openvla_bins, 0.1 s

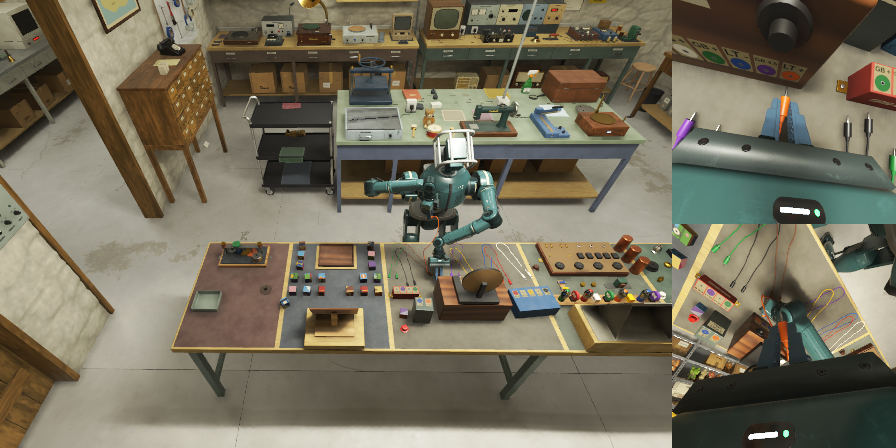R 497 -42 1880, 18 74 65, 52 -63 57, 11. L 579 308 2007, 1 100 8, -100 0 3, 11. Base. Camera 2500, -2 -71 -71

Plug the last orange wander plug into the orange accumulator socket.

128 128 128 128 128 128 0 128 131 126 128 128 128 0 128 128 128
